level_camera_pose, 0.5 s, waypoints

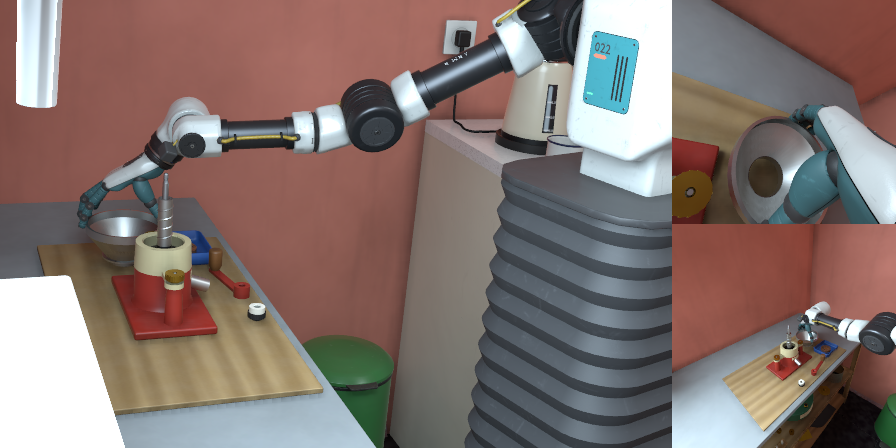R -320 627 1681, 0 100 0, -100 0 1, 96, tips 16 -24 117, 22 117 118, 4 118 119, -12 116 116, -28 108 99. Base. Camera 714, 3 33 94, 100 -8 0
R420657670500600500400500501096t500500500i500500500m500500500r500500500l500500500 B500500500

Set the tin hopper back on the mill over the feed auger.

R420656670t496515505i499486505m501489503r501495502
